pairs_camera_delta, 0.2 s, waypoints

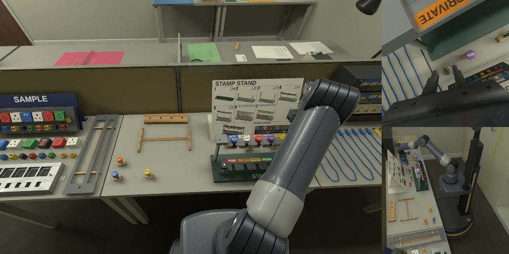R 485 39 793, -5 86 50, -99 -10 8, 36. Head -3 50. Camera 717, 0 -64 -77

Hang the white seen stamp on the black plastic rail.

position x=+0 y=+9 z=+8 | head pan=-0.1 tilt=+0.0
